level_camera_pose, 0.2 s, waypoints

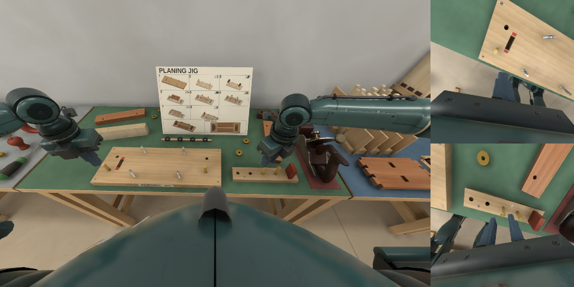R 182 409 278, -1 100 1, 88 0 48, 25. L -380 382 258, -1 100 1, 98 1 18, 0. Base. Head 0 49. Camera 513, 0 75 66, 100 0 0
R546602320499600501588500548025 L405595314499600501598501518000 B500500500 E500500

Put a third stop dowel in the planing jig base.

R546607320
